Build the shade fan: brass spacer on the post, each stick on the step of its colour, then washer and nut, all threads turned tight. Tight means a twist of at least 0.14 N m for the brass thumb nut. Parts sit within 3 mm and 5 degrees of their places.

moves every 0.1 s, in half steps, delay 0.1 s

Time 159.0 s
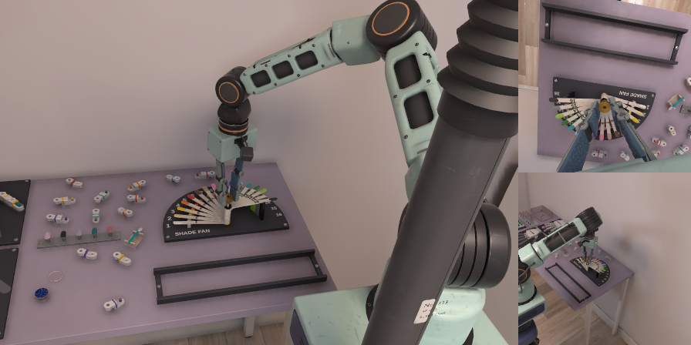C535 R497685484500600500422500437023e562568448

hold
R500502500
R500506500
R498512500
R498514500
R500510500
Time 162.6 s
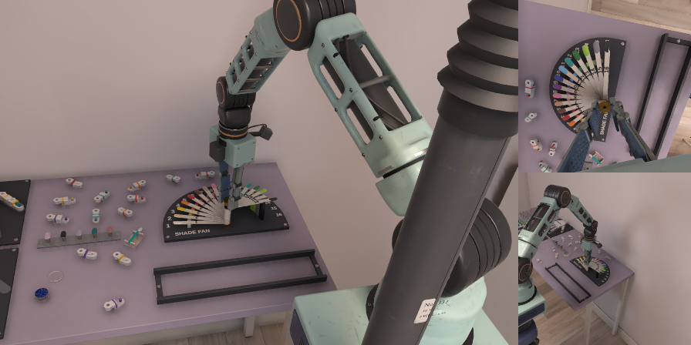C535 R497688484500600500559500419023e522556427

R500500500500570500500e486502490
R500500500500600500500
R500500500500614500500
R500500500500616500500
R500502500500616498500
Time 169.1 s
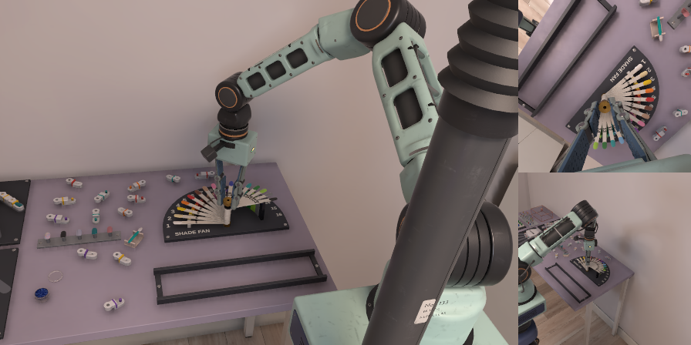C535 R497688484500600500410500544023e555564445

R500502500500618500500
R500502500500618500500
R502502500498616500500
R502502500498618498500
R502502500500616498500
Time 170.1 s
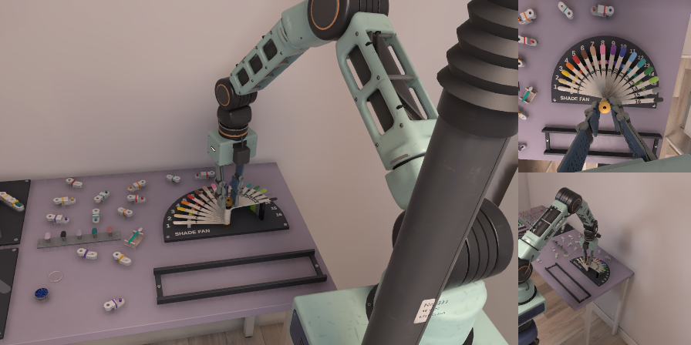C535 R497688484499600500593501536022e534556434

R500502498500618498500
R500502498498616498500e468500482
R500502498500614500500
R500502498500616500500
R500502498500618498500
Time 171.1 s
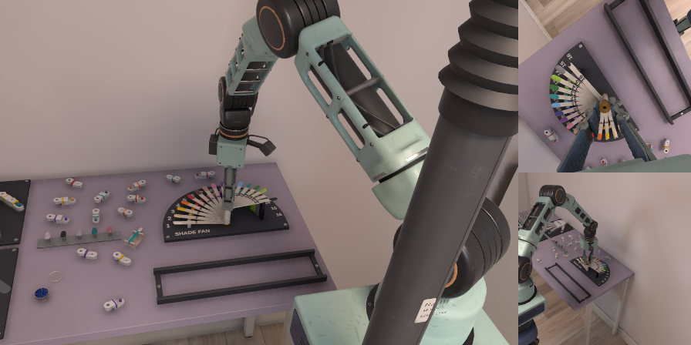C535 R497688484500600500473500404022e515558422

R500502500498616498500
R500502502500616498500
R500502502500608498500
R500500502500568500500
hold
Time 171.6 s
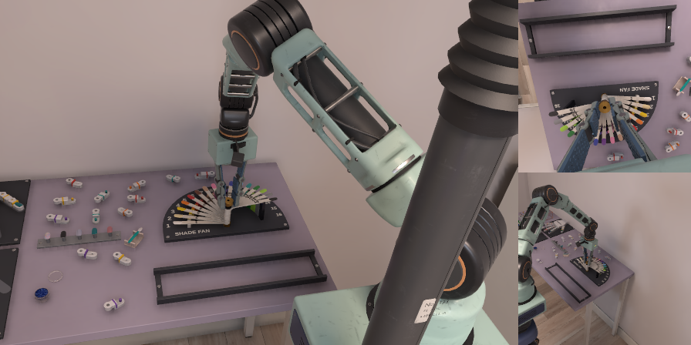C535 R497688484500600500406500466022e508562417

hold
hold
R500500502500500500510
hold
hold
hold
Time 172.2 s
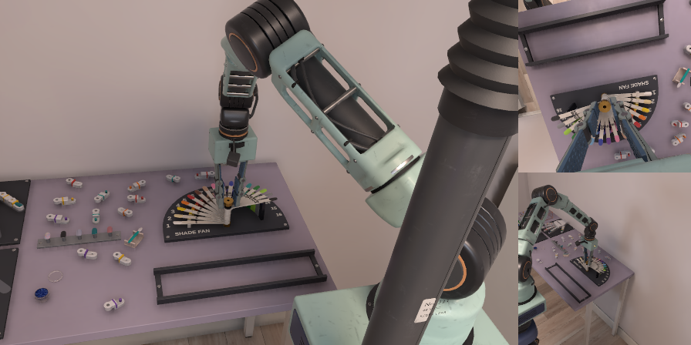C535 R497688484500600500405500467032e507562417

R500502498500474500500
R500502500500426500500
R500500500502394500500
R500498500502384500500
R500500498500384500500
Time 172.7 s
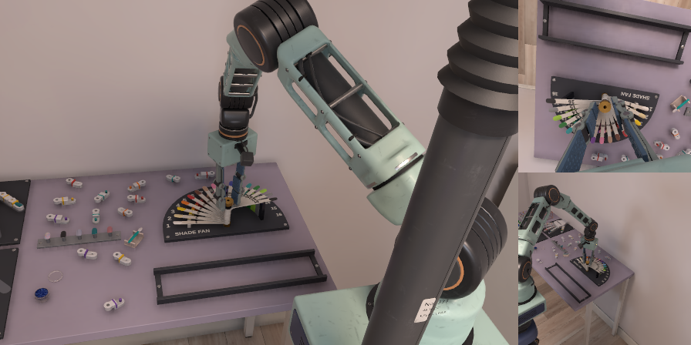C535 R497688484500600500439500421032e512559420

R500500500498384500500
R500500500500382500500e542488528
R500500500500382500500
R500498500500384500500
R500500500500386500500
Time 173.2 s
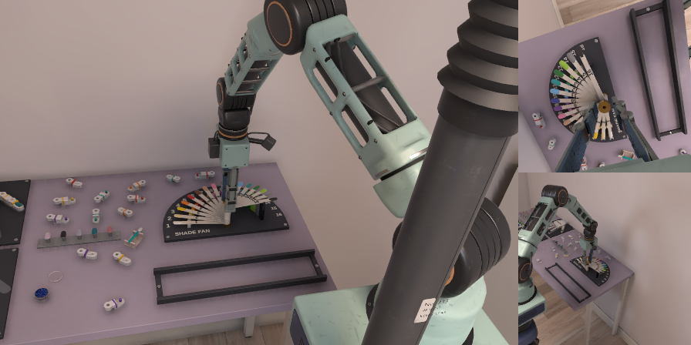C535 R497688484500600500544500410032e523556427

R500500500498386500500
R500500500498384500500
R500500500500382502500
R500500500500382502500
R500500500500384500500
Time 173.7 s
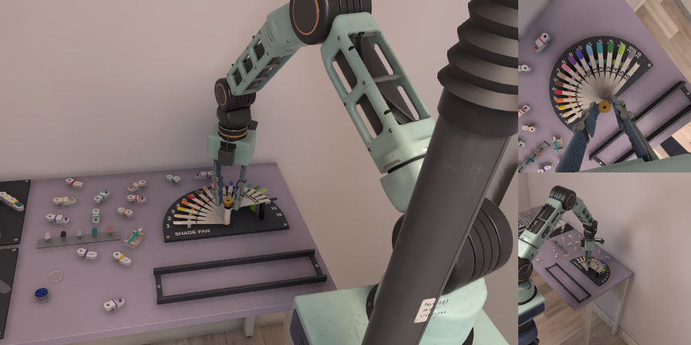C535 R497688484500600500600500499032e532556433

R500502500500386500500
R500500498500384500500
R502500498500384500500
R500500500500382500500
R500502500500382500500
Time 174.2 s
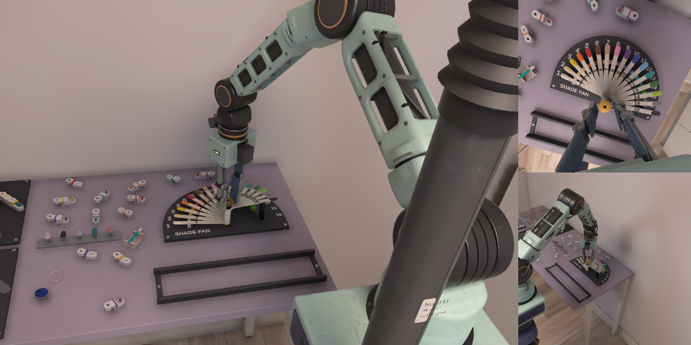C535 R497688484500600500546500589032e542558438

R500500500500384500500
R500500500500384500500
R500500500500384500500
R500500500500382500500
R500500500500384500500
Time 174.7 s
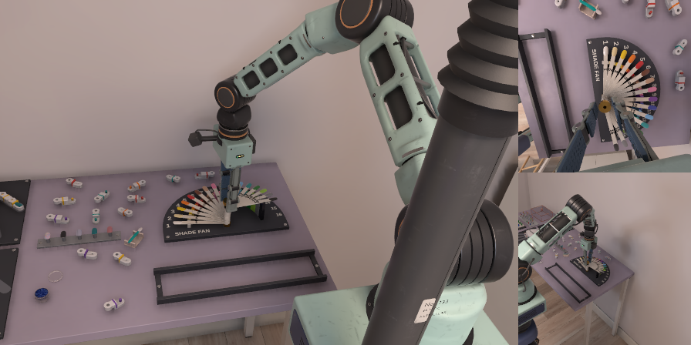C535 R497688484500600500441500581032e551562443

R500500500500384500500
R500502500500384500500
R500500500500384500500e534528518
R500500500500384500500
R500500500500382500500
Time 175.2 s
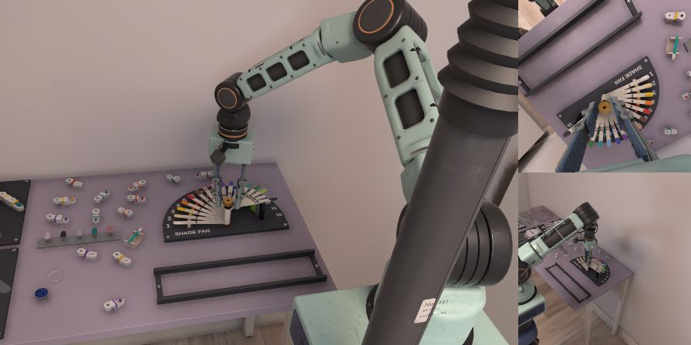C535 R497688484500600500401500484032e559568448

R500500498500410500500
R500500500500458500500
hold
hold
hold
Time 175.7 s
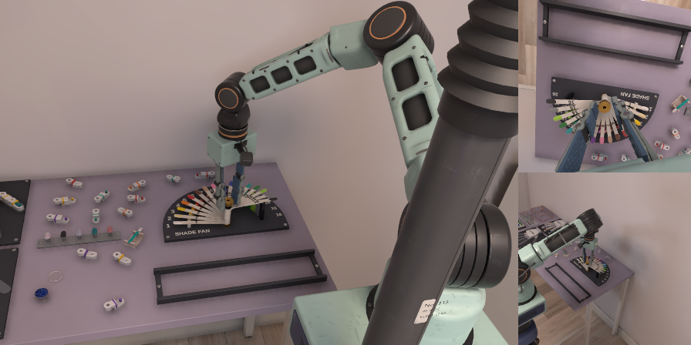C535 R497688484500600500422500437033e562570449

R500500500500500500484
hold
hold
hold
hold
R500500500500500500493
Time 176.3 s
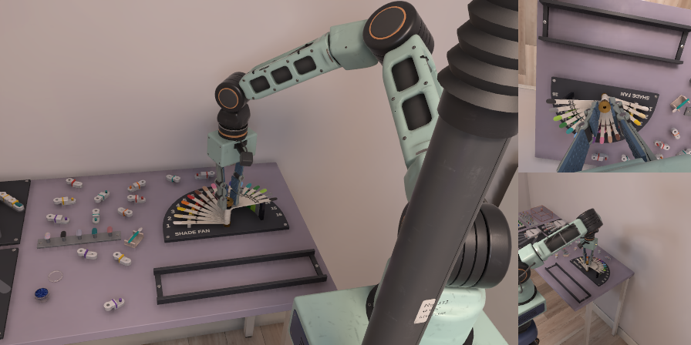C535 R497688484500600500423500437023e562570449

R500500500500526500504
R500500500500574500500
R500500500500606500500
R500500500500616500500
R500500500500616500500
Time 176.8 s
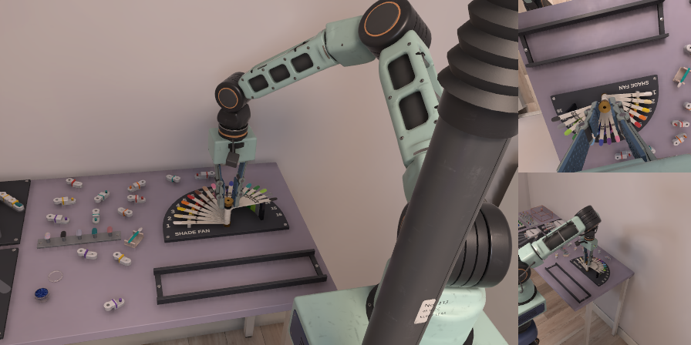C535 R497688484500600500401500490023e557566447

R500500500500616500500e474482488
R500500500500616500500
R500500500500616500500
R500502500500616500500
R500502500500616500500
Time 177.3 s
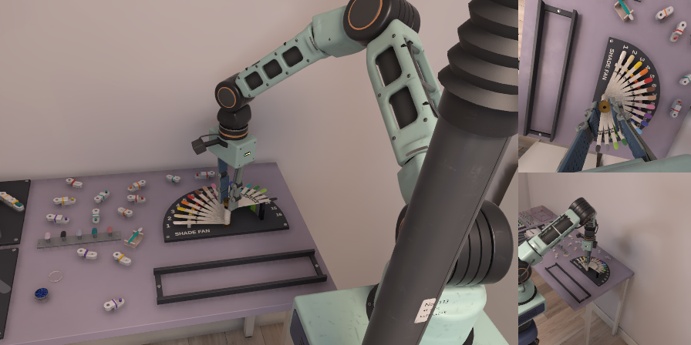C535 R497688484500600500446500584023e549561442

R500502500500618498500
R500502500500618498500
R500502500500616500500
R500502498500616500500
R500502498498616498500
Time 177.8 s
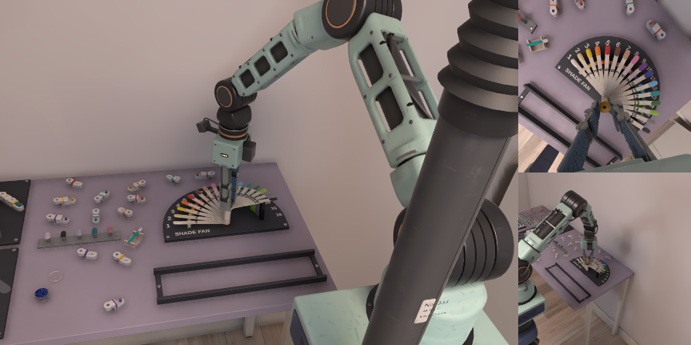C535 R497688484500600500551500586023e539557437

R500502498498618500500
R500502498500618500500
R500502498500616498500
R500502500500618498500e470498482
R500502500500616500500
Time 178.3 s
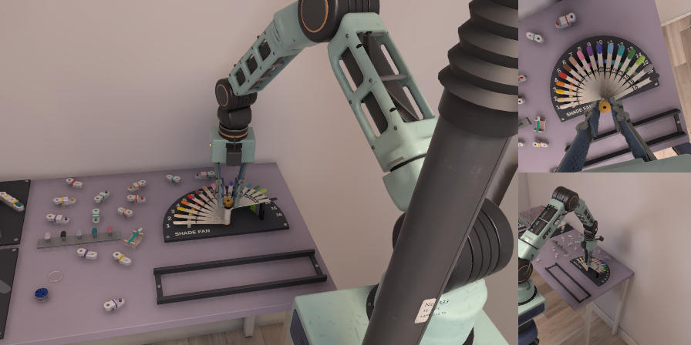C535 R497688484500600500600500492023e530556431

R500502500500616500500
R500502500500616500500
R500502500500616500500
R500502500500616498500
R500502500500616498500
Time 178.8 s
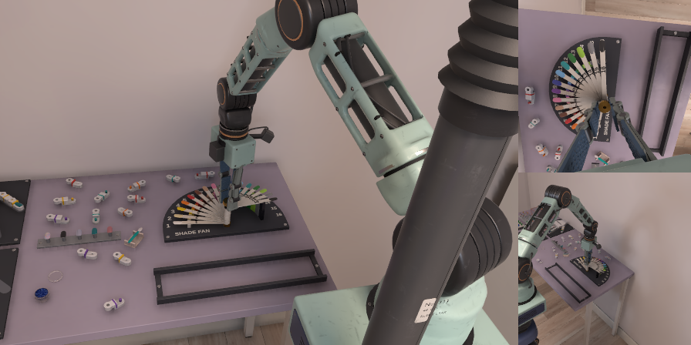C535 R497688484500600500538500407023e520557426

R500502500500616500500
R500502500500618500500
R500502500500616498500
R500502500500616498500
R500502500500616500500
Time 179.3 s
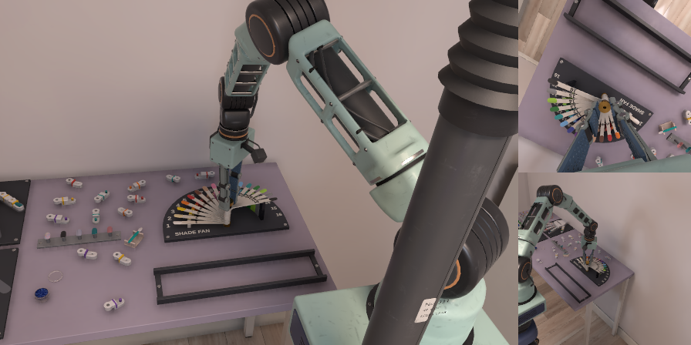C535 R497688484500600500434500425023e511560419

R500502502500590500500
R500500502500544500500
hold
hold
R500500502500498500510
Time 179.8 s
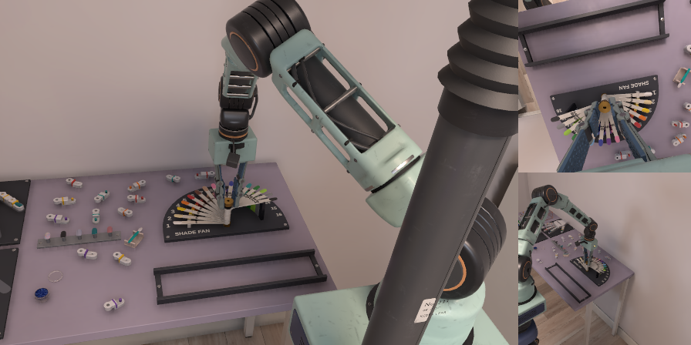C535 R497688484500600500405500468023e508562417

R500500502500500500509
hold
hold
R500500498500490500500
R500502498500452500500
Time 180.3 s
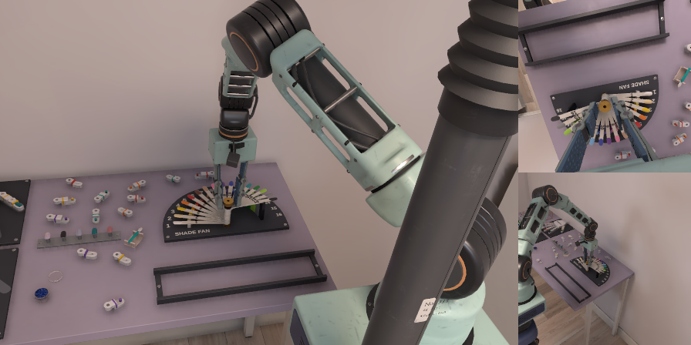C535 R497688484500600500406500467032e508562417

R500500500500410500500
R502500500500390500500
R500500500500386500500
R500500500500386500500
R500500500500388500500
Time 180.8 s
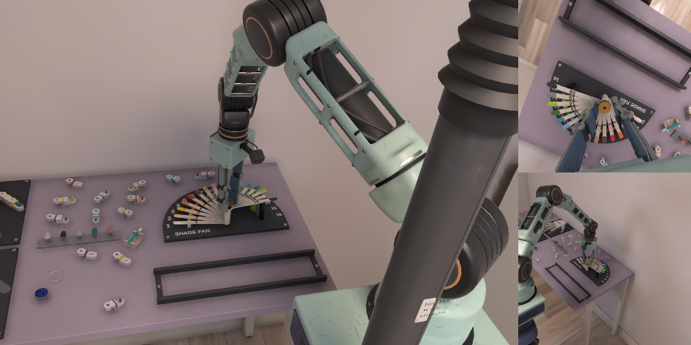C535 R497688484500600500466500406032e515558422

R500500500500386500500
R500500500500386500500
R500500500500386500500
R500500500498388500500
R500500500498388500500
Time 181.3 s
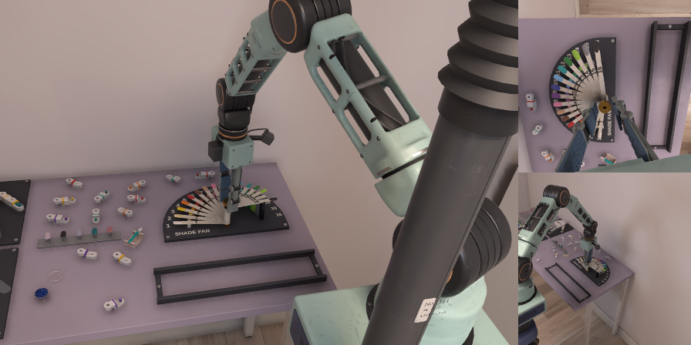C535 R497688484500600501559500419032e522556427

R500500500500388502500
R500500498500388502500
R500500498500386500500e540502524
R500500500500386500500
R500500500500386500500
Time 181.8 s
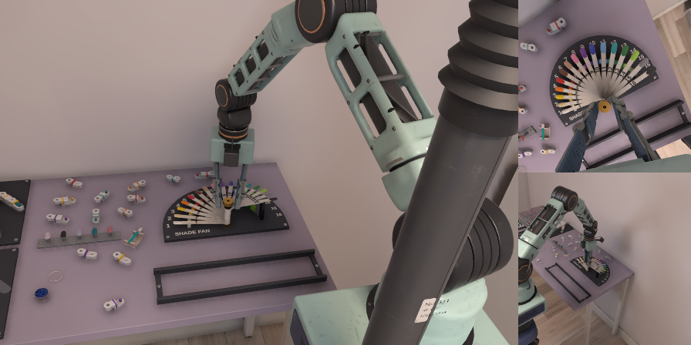C535 R497688484500600500597500524032e535556434

R500500500500388500500
R500500500500388500500
R500500500500388500500
R500500500500386500500
R500500500500386500500
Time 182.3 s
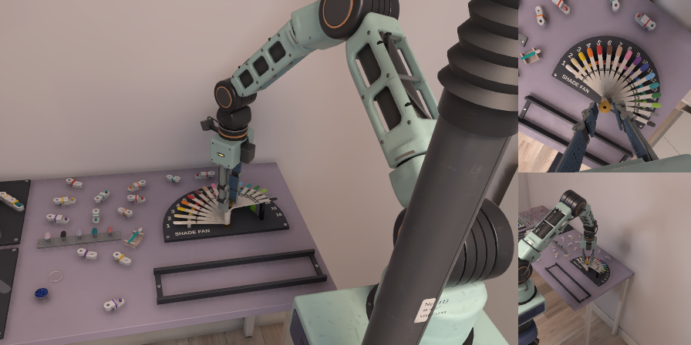C535 R497688484500600500525500597032e544558439

R500502500500388500500
R500500498500388500500
R500500500500386500500
R500500500500386500500
R500500500500386500500
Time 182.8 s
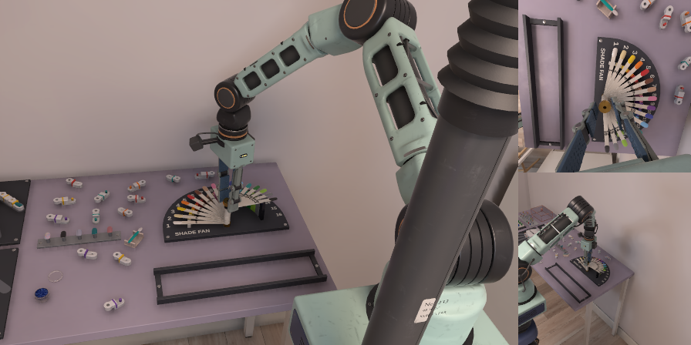C535 R497688484500600500427500568032e552563444

R500500498500388500500
R500500500500386500500
R500502500500384500500e532528518
R500502500500396500500
R500500500500436500500
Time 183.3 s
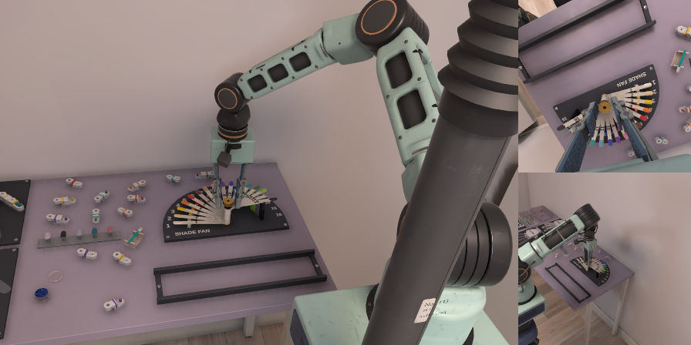C535 R497688484500600500405500469032e560569448

R500500500500478500500
R500500500
hold
R500500500500500500483
hold
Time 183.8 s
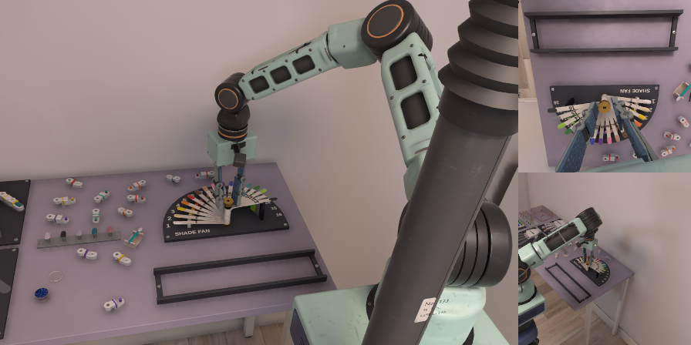C535 R497688484500600500413500451032e561570449

hold
hold
hold
hold
R500500500500508500491
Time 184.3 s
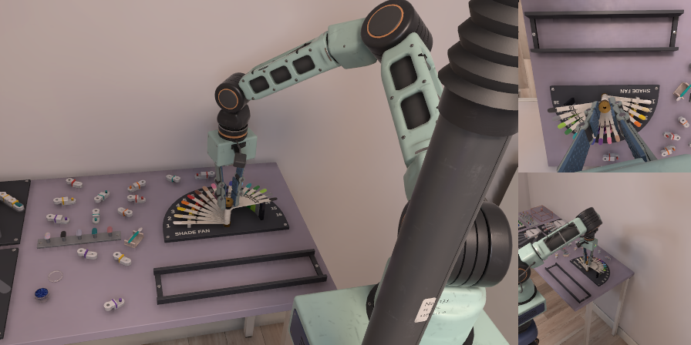C535 R497688484500600500413501451022e561570449

R500500500500546500500
R500500500500586500500
R500500500500602500500
R500500500500604500500
R500500500500606500500
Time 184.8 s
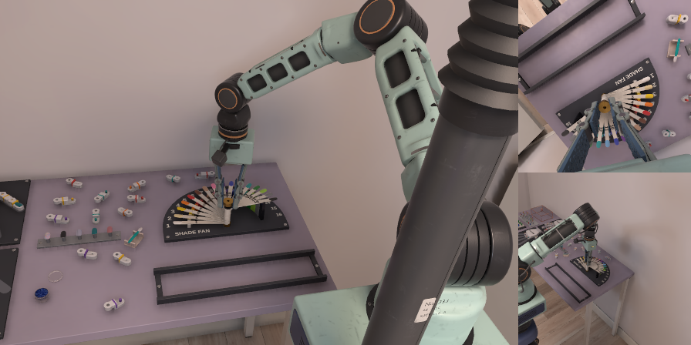C535 R497688484500600500402500522022e555565446

R500500500500608500500
R500500500500608500500e476486486
R500500500500606500500
R500500500500606500500
R500500500500606500500
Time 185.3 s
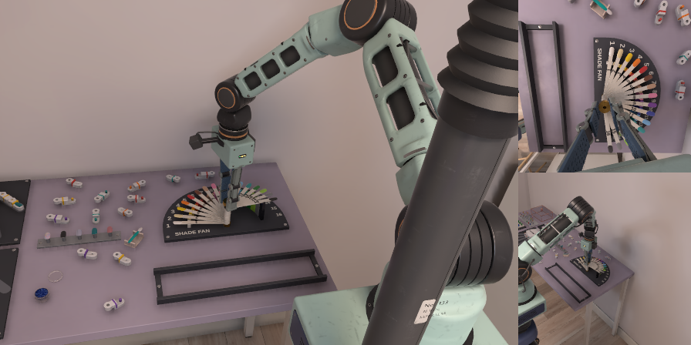C535 R497688484500600500468500595022e548561442

R500500500500606498500
R500500500500606498500
R500500500500608500500
R500500498500606500500
R500500498500606500500
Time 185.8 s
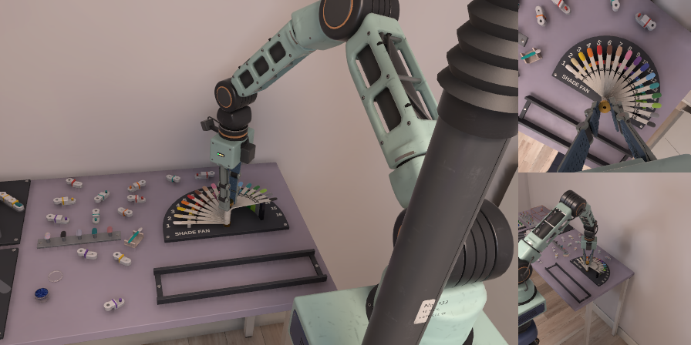C535 R497688484500600500563500577022e539557437

R500500498500604500500
R500500500498606500500
R500500500498608500500
R500500498500606500500
R500500498500606498500
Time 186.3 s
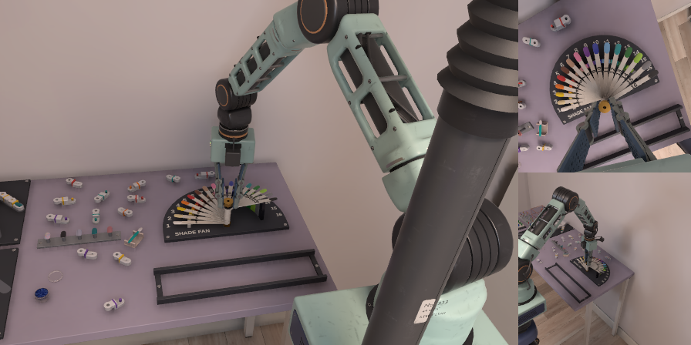C535 R497688484500600500599500488022e530556432

R500500500500606498500e472500484
R500500500500604500500
R500500500500584500500
R500500500500562498500
R500500500500554498500
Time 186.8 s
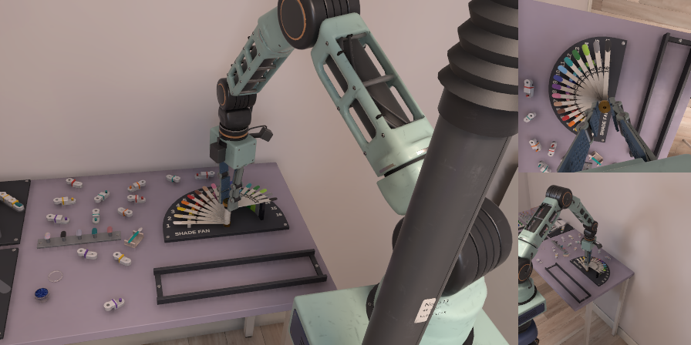C535 R497688484500600500561500421022e525556428

R500500500500552500500
R500500500500552500500
R500500500500552500500
R500500500500552500500
R500500500500550500500
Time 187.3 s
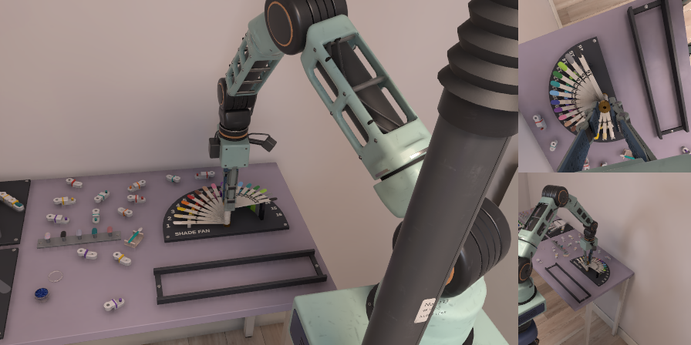C535 R497688484500600500511500401022e519557425

R500500500500496500500
hold
hold
hold
hold
R500500500500520500500
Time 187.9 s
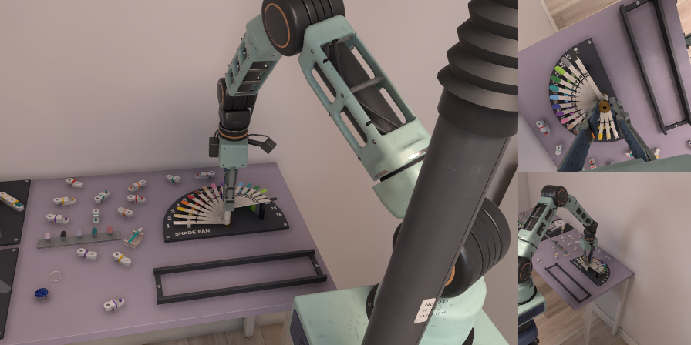C535 R497688484500600500512500401022e519557425

R500500500500536500500
R500500500500530500500
hold
hold
R500500500500502500514
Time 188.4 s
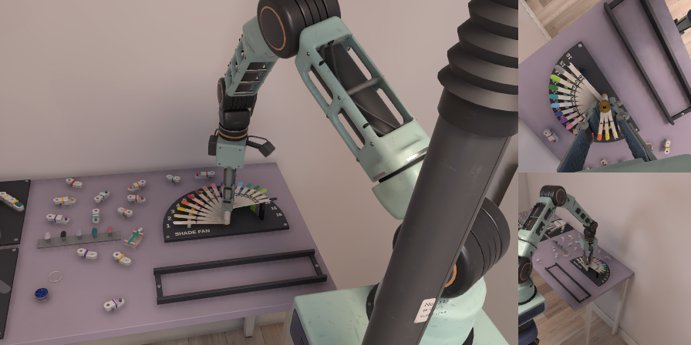C535 R497688484500600500494500400022e518557424

hold
hold
hold
hold
hold
R500494500
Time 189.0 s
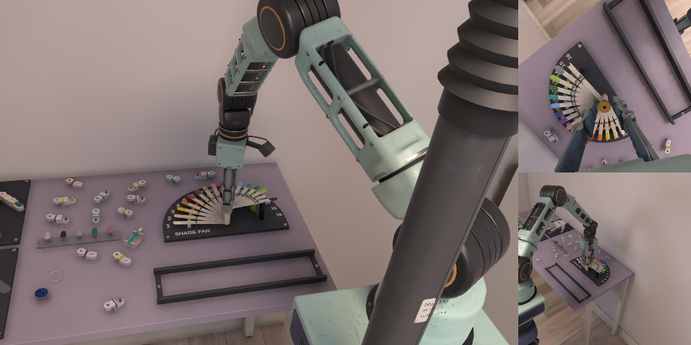C535 R497688484500600500494500400036e518557424

R500470500
R502442498
R506424490
R510416482
R520418468
